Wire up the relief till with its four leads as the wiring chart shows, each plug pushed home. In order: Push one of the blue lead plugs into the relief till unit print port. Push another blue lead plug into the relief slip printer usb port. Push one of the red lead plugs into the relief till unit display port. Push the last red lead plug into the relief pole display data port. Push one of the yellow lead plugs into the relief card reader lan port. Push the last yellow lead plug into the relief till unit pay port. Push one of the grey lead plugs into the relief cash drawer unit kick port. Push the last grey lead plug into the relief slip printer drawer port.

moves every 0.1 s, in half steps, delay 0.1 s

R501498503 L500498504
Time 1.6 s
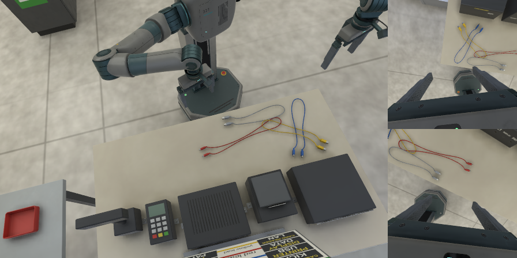C565 R478725391500600500414500449128e395671403 L621700412500600500414500449128e618648496

R501494503 L500494504
R501482503e505486498 L500484504e497490492
R501468503e503470497 L499468502e497474492
R500450504e503454497 L501452503e497458492
R500438504e505446498 L500438504e495450491
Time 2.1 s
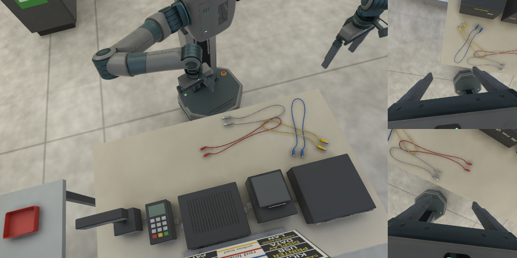C565 R478723391500600500414500449128e395669403 L621698412500600500414500449128e617646496

R498436504e505444498 L500436504e495450491
R501436503e505444498 L500436504e495450491
R501442503e505446498 L500444504e497450492
R501444503e505446498 L500446504e497452492
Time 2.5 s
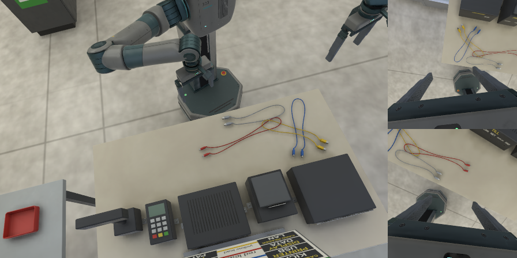C565 R478713391500600500414500449128e395660403 L621687412500600500414500449128e617637496

R501446503e505448498 L500448504e497452492
R500446504e505448498 L500446504e497454492
R500448504e503450497 L500450504e497454492
R500448504e503452497 L499448502e497454492
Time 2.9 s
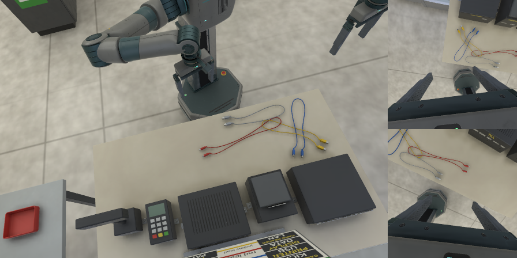C565 R478704391500600500414500449128e395651403 L622678412500600500414500449128e617628496

R501448503e503450497 L499448502e499454493
R501452503e503450497 L499452502e501454494
R499464502e503458497 L500464504e502462494
Le502478494
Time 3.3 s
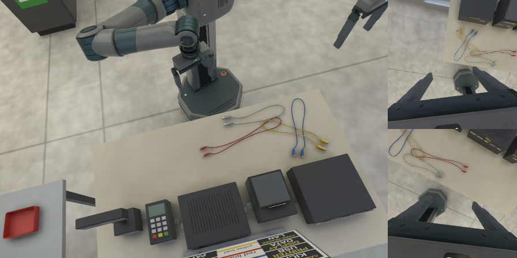C565 R478695391500600500414500449128e395642403 L621670412500600500414500449128e617619496

hold
R501496503
hold
hold
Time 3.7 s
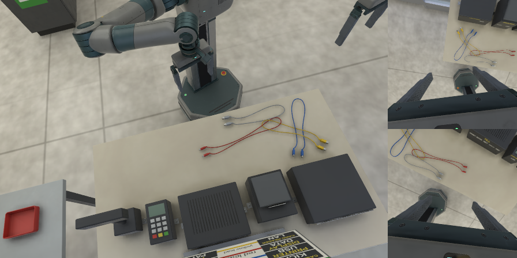C565 R478693391500600500414500449128e395639403 L621668412500600500414500449128e618616496

hold
R500496504
B503497497
B510490488
B520480477
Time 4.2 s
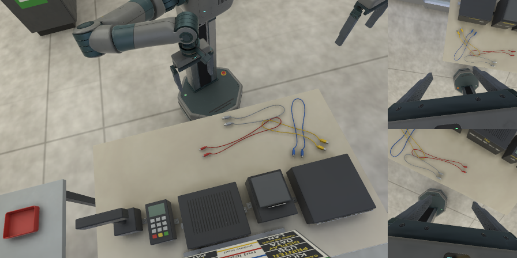C565 R478693391500600500414500449128e394639403 L621667412500600500414500449128e618616496

B529470467
B536462459
B540457452
B542454449
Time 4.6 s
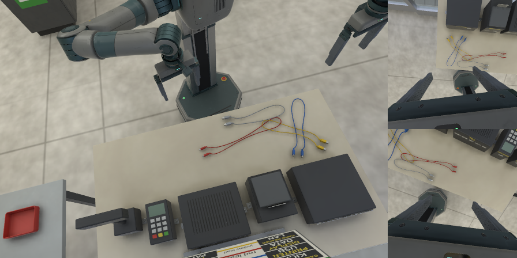C565 R461693377499600500410500457128e378639396 L605668385499600500410499457128e608616468

B542454449
B540457453
B534464458
B527471467
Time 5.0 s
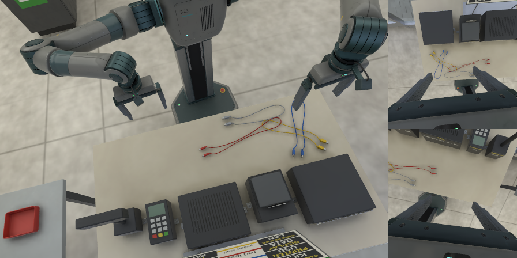C565 R428693357500600501404500471128e350639389 L572667343500600500404500470128e589616427

B519481477
B510491489
hold
hold
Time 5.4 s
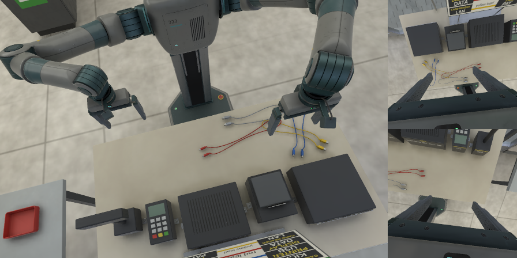C565 R411693349501600501402501478128e337638387 L554668325501600501403501477128e578616408

hold
hold
hold
hold
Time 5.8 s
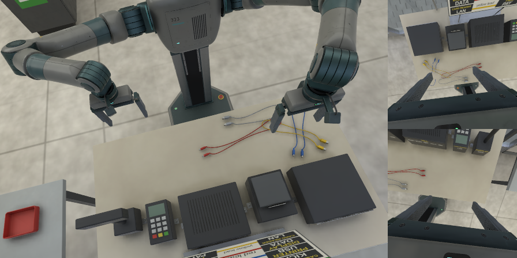C565 R413692351500600500403500478128e337639387 L556667327500600500403500477128e578616408

hold
hold
R511500509504510498460 L503508512495498510460
R517508508509522495460 L499524516490496523460
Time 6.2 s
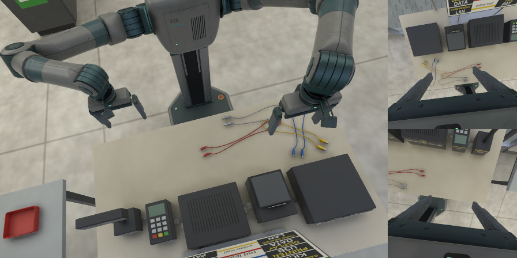C565 R412693350500600501402500478128e337639387 L555668326500600500403500477128e578616408

R527520508519544492460 L494544522482494541460
R539528512525560488460 L495558528477492558460
R551534515531574485460e512518481 L495568532473486572460
R555536515533580485486e507520485 L495572534473482580478
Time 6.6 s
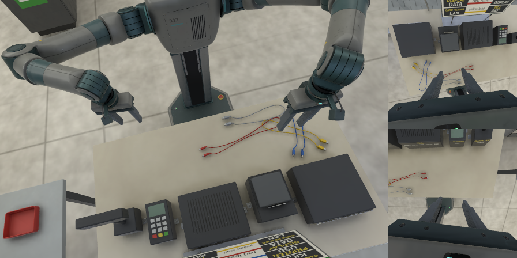C565 R416696351505599509400505499050e338640385 L554674329482598492405480475048e592622415

R557536515536582483500e503520488 L495572530475478582500e635632603
R555534513536582483500 L496570524477474580500
R553532511538580483500 L497570516479468580500
R551534509539580485500 L499572512481462581500
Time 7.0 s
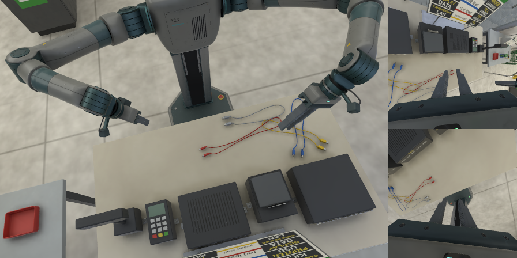C565 R425702353522595523412509546036e338643384 L553687333443578474427437472026e617642432

R552532507541580486500e488532501 L503574506485456579500
R554532507541580486500e486530505 L510576505489450577500
R556530507543580486500e483532507 L512574501496446570500
R556530505548582484500e483532509 L514574499500442562500
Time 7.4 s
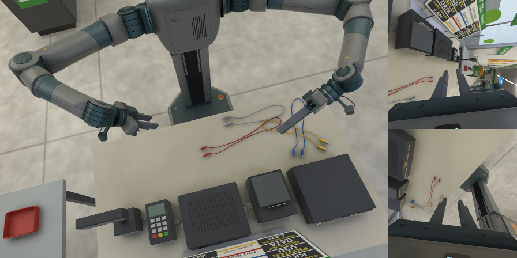C565 R435708354542586529443499582036e336648384 L553699334424543451470411467026e629666449

R552530503550580484500 L514574497509438555500
R550530498550578484500 L514580495515434552500
R548528498552574485500 L516582495524430546500
R548526498552572485500 L518584498530428541500
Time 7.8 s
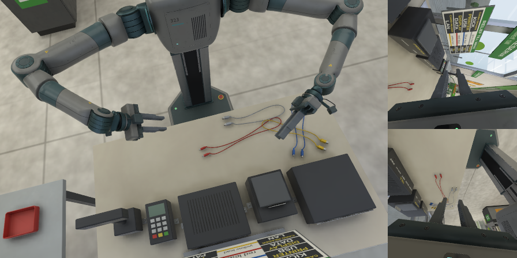C565 R444713355562574528486476596036e333654386 L556712333435521427515409461026e631683460

R547524496554570485500 L518580500535430535500e493528489
R547524496556570485500 L516580501541434530500e489520469
R545526494558568485500 L516580503548436526500e485508448
R543526496560566483500 L515582507556436523500e480494428
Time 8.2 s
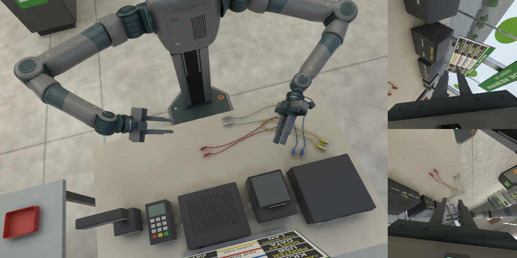C565 R452718354578560519521447582036e331659387 L558726332464525410551425459026e631689461

R543526494560564483500 L513582511562438520500
R541524494560564483500 L513580515567442518500
R539524493562562481500 L511576517569446518500
R539524491564562482500 L508570521569450516500
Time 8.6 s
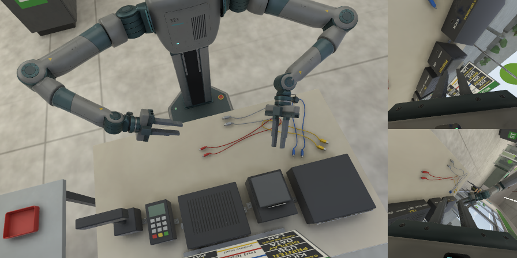C565 R460723352588548507540420546036e330663387 L561740334491552415575448460026e627688449

R537526493564560480500 L506566523571452516500
R537526491564558480500 L504562526573454517500
R533526491566558480500 L502558526573456517500
R533526491568556478500 L500552526567460516500
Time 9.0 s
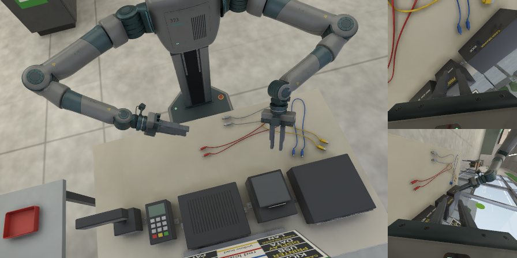C565 R467727351592538491538408498036e331669386 L562753337504582442590472467026e621683433

R531526493568554478500 L496540524555468515500
R531526493568552476500 L496526520541478512500
R531524493568552476500 L497512514524488506500
R529526493569552474500 L499504508
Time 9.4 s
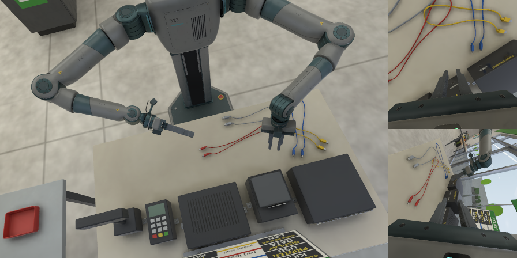C565 R472732349591534476518415451036e333680384 L562761340505597475597490480026e614682422

R529526493571552470500
R529530493573552468500
R529528493573550466500
R527528492571550466500
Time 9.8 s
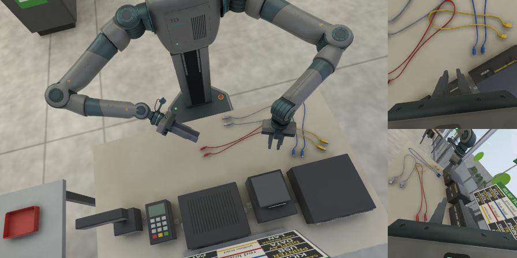C565 R477737347587533462486443419036e337695384 L562761341504598479598492481026e613682420

R525528492569548466500
R525530494568548464500
R523530494567548464500
R522530496568548462500e549586510
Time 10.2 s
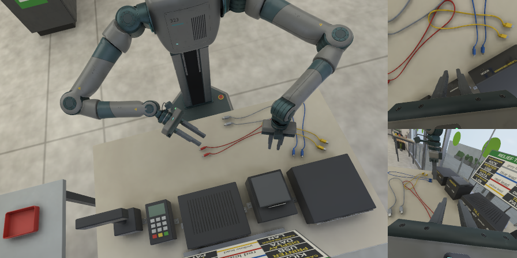C565 R482742345581534452454486412036e343711385 L562761341504598479598492481026e613682420

R522530496568548462500
R524530496568550462500
R524530496566548462500
R522528498562546463500
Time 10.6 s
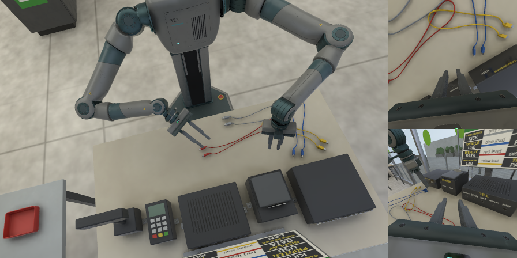C565 R486748344574538445433531432036e351726387 L562761341504598479598492481026e613682420

R516524497549538470500
R510518499536528479500
R506508501521516488500
R502502502e508506499
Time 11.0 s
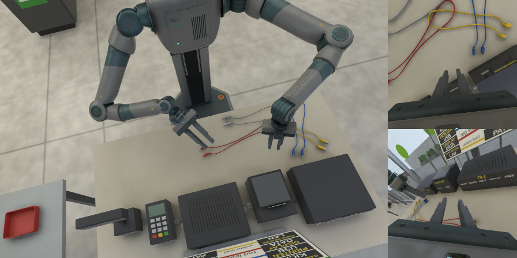C565 R489752343568543441429561463036e360737390 L562762341504598479598492481026e613682420

Re502498496
hold
hold
hold
hold
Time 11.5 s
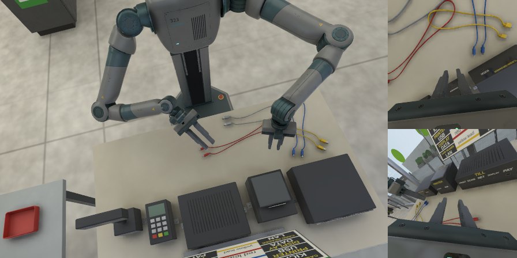C565 R489753343567544441430564468036e361738390 L562762341504598479598492481026e613682420

hold
R498496504
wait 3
L510502505
L526508506
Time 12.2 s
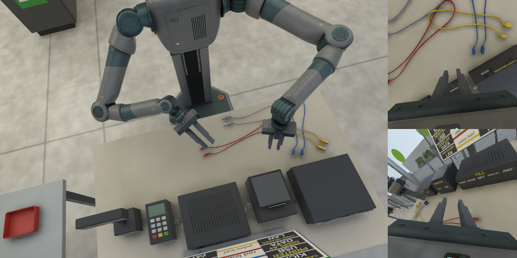C565 R489752344567544441430564468036e361738390 L562762341504598479598492481026e613682420

L551518511
L575526513
L595534515
L607540518
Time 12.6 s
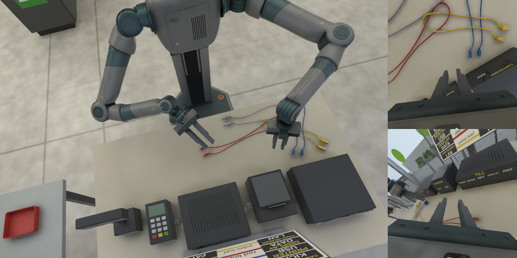C565 R489752344567544441430564468036e361738390 L571765343504598479598492481026e617684427

L607540518e526510545
L597536517
L575526513
L553520511
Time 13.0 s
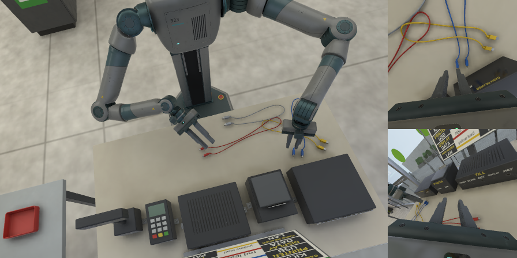C565 R489752344567544441430564468036e361738390 L587771345504598479598492481026e621685433

L530510507
hold
hold
hold
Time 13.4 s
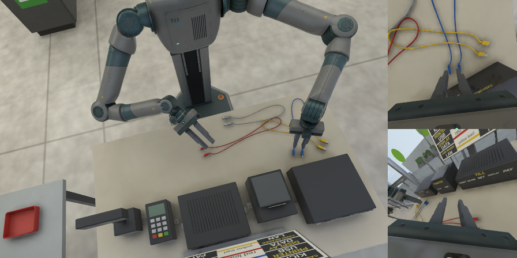C565 R489752344567544441430564468036e361738390 L594774346504598479598492481026e622686436

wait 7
L496496502
hold
hold
hold
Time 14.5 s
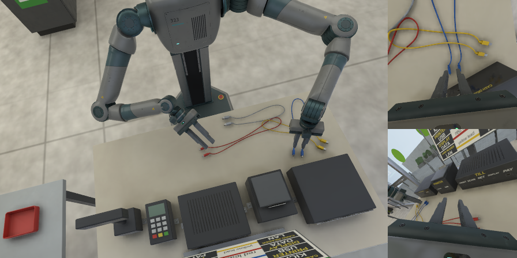C565 R489752344567544441430564468036e361738390 L594774346504598479598492481026e622686436

L491506487500498500497
L485518471
L478530452
L475538444500498500500
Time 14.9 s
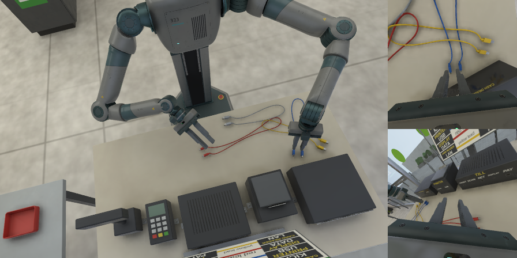C565 R489752344567544441430564468036e361738390 L592776343504598479598492482023e621686434

L480542456
L486540475500498500500
L495532491
L498524498
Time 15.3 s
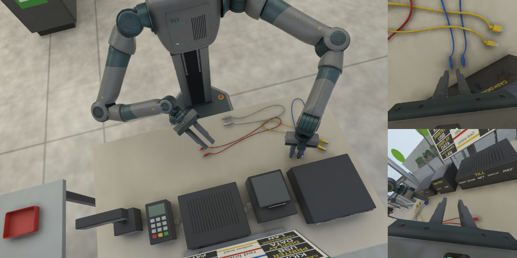C565 R489752343567544441430564468036e361738390 L590783336504598480598492483023e615691426

L498514502
hold
hold
hold
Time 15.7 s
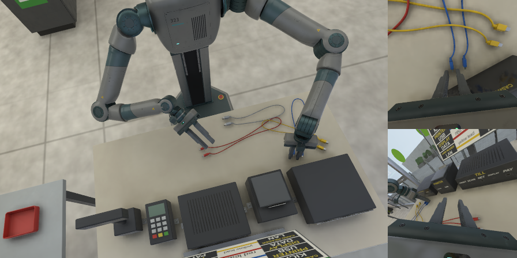C565 R489752344567544441430564468036e361738390 L589786335504598480598492483023e614693425

L500498502500500500477
hold
hold
hold
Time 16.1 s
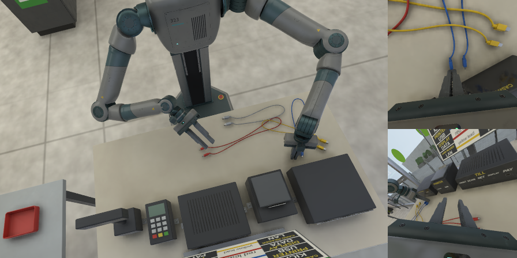C565 R489752344567544441430564468036e361738390 L589786335504598480598492483004e614693425

hold
hold
L498484502
L498468502
L490442503498498504500
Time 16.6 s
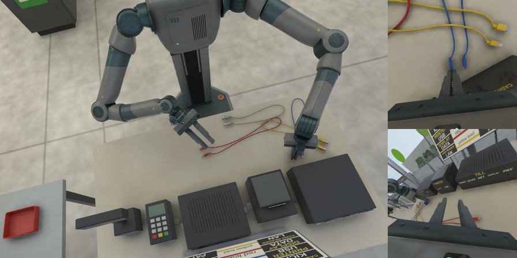C565 R489752344567544441430564468036e361738390 L589785335504598480598492483004e614693425

L474428504499494510500e510466505
L433428506498486524500
L395436507497478538500
L361452510496472550500
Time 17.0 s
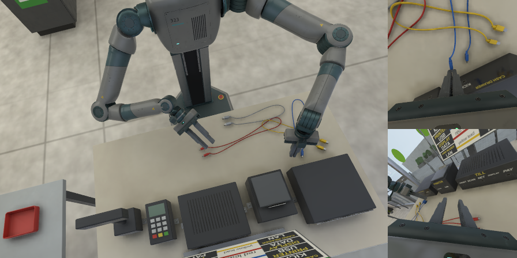C565 R489752344567544441430564468036e361738390 L583774336497598478599500488004e616688427

R500498502500500500497 L342460510493468558500
R511496509 L338464510493468560500e503528514
R526494520 L341464508493468560500e501530512
R547494534 L339462508492466562500
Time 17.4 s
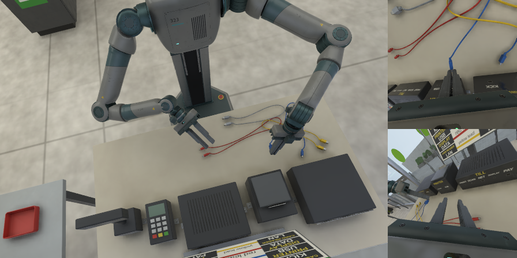C565 R490752344567544441430564468033e361738390 L558767337472592472595531506004e617690429

R564494544 L337462507492466564500
R571500536e581538489 L337460507490466563500
R570506522e579530489 L345460506491468559500
R562516498e565520488 L373466507494474550500
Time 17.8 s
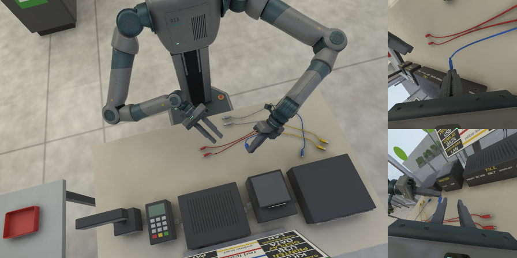C565 R501752350567544441430564468033e372744389 L531761338449576460576562521004e617697432

R554520481e553512489 L405474506495480538500
R543522470e539506489 L446484503
R535520471e531504491
R524516478e521502494
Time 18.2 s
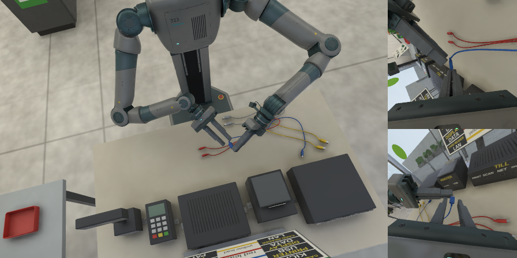C565 R510756347567544441430564468033e382747387 L516757338440563451559576526004e615705432

R515510487e514502495 L496498504500500502500
Re508500497
R502500500500500500467
hold
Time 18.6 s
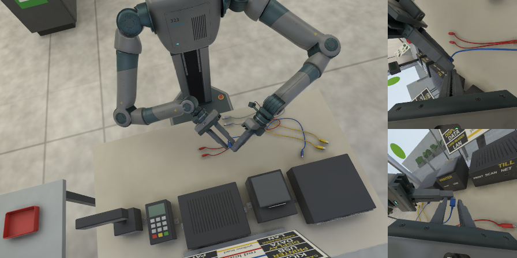C565 R513758344567544441430564468028e385748387 L515757338439563451558577526004e615706432

L498498502
hold
hold
hold
L498498502500500500523
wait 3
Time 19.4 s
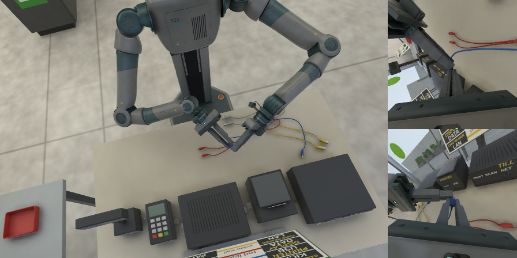C565 R513758344567545441430564468016e385748387 L516757338439563451558577526004e615706432

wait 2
L500496504
L505492507
R499502494498502504500 L521482514500498496500
R497506484495504516500 L540472524503498490500
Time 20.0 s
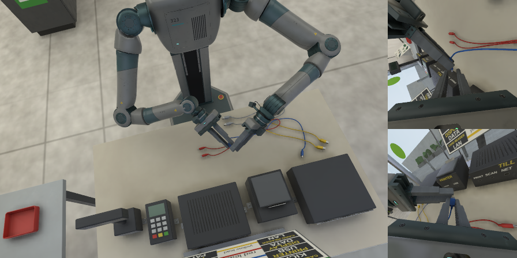C565 R513758344567544441430564468016e385748387 L516757338439562451558577526027e615706433

R499516466487510533500 L567470538510498479500
R499524444481516555500e587468448 L590476550517496463500
R498532428478522568500e614460440 L609486562527494448500
R497532417475524574500e628454441 L624492569534494437500
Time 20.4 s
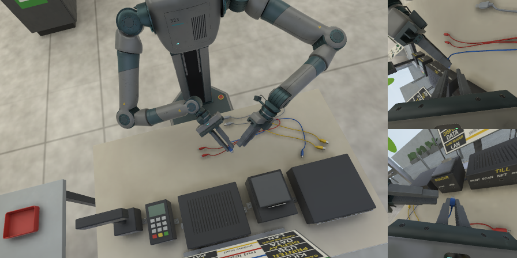C565 R513760339557550435420550468016e392746383 L525753344447571453565569531027e620699437

R497532419478522570500e621458455 L634494576536492429500
R497534425481518559500e603466469 L640492579539492425500
R498534438486514541500e574478483 L624488571534492433500
R500530456 L594488555527494448500
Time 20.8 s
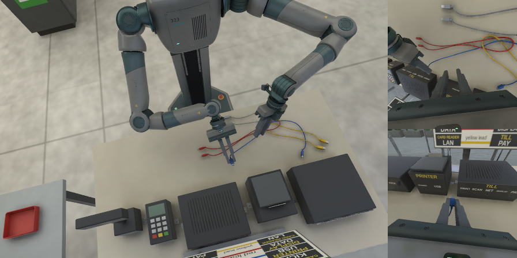C565 R513767325526558422404510475016e412739374 L547752356480592468583534544027e622686436

R501522472 L557490535519496466500
L528494519
hold
hold
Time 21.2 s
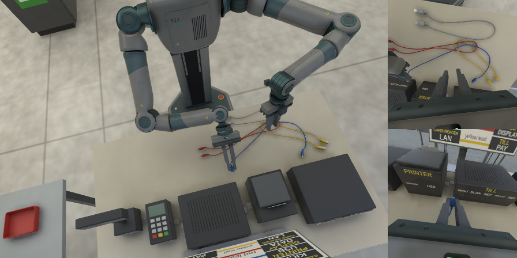C565 R513771319517557420402500478016e417738374 L560751363503598480587508549027e621680433

hold
hold
hold
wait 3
R490504495
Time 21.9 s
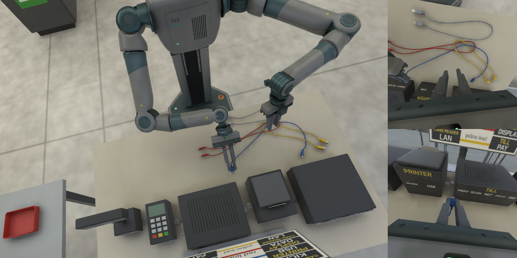C565 R514771319518557420402500478016e417738374 L561751363504598481587506549027e621680433

R483510486
R472520475
R465526467
R463528465
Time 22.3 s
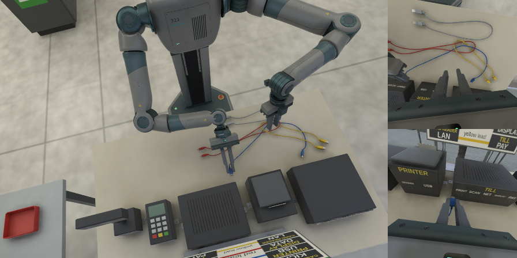C565 R511774316518557420402500478016e415738374 L561751363504598481587506549027e621680433

R469524467
R478514474e484492495
R490506481
R497500490
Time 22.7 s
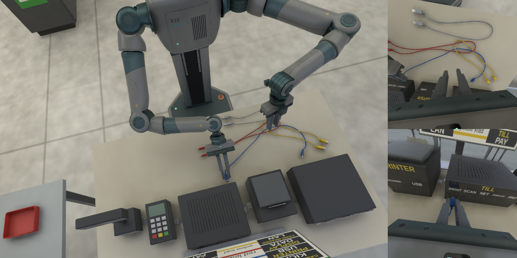C565 R506778310518557420402500478016e410738374 L561751363504598481587506549027e621680433

R499500494
hold
hold
hold
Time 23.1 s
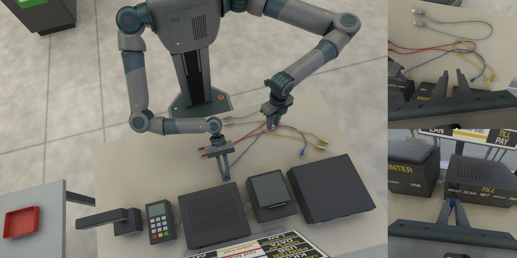C565 R506778309518557420402500478016e410737373 L561751363504598481587506549027e621680433

hold
hold
hold
R496496502
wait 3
R496500498
R496502496
R497502490
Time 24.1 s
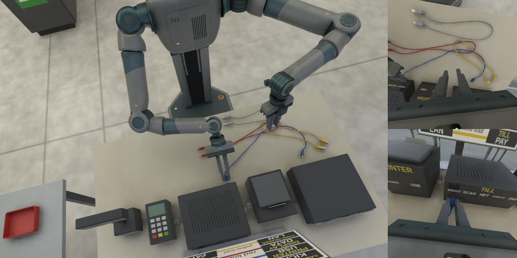C565 R506778309518557420402500478016e410737373 L561751363504598481587506549027e621680433

R497500486
R500498482
R502498482
hold
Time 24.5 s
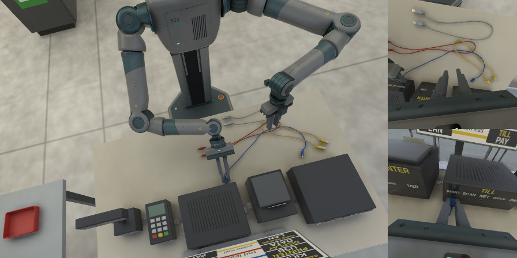C565 R506778307518557420402500478016e410737373 L561751363504598481587506549027e621680433

R499498490500500500500
hold
hold
hold
